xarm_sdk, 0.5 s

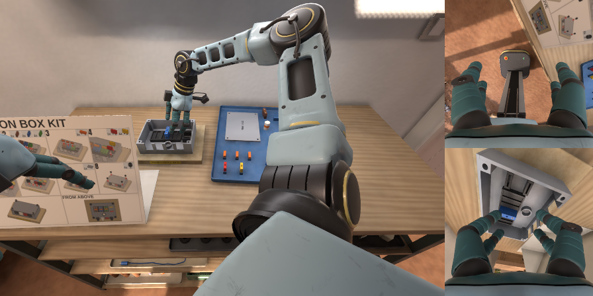R 520 -457 113, 28 21 -94, -77 63 -9, 53, tips 18 -35 132, 19 34 131, -19 35 131, -19 -35 131. L 408 -53 266, 0 0 -100, 0 -100 0, 112, tips 19 66 131, 19 -66 131, -19 -66 131, -19 66 131. Base. Head -59 45. Camera 96 -72 543, 36 -60 -71, -86 -51 0
right.set_servo_cartesian([520.3, -456.9, 113.0, -174.4, 19.9, -127.6])
right.set_gripper_position(403)
right.move_thumb(18.1, -34.8, 131.5)
right.move_index(18.6, 34.4, 131.4)
right.move_middle(-18.6, 34.7, 130.9)
right.move_ring(-18.6, -34.8, 130.9)
left.set_servo_cartesian([408.4, -53.0, 265.9, -179.9, 0.2, 0.0])
left.set_gripper_position(850)
left.move_thumb(18.6, 66.1, 131.0)
left.move_index(18.6, -66.1, 131.1)
left.move_middle(-18.6, -66.1, 131.0)
left.move_ring(-18.6, 66.1, 131.0)
base.move(0.0, 0.0, 0.0)
head.move(-59.1, 45.1)

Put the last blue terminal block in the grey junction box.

right.set_servo_cartesian([393.6, -481.4, 108.8, -175.8, 8.1, -84.3])
right.set_gripper_position(404)
right.move_thumb(18.1, -35.0, 131.5)
right.move_index(18.6, 34.7, 131.4)
right.move_middle(-18.6, 35.0, 131.0)
right.move_ring(-18.6, -35.1, 131.0)
left.set_servo_cartesian([408.7, -53.0, 265.7, -179.9, 0.1, 0.0])
base.move(-0.1, 0.0, 0.0)
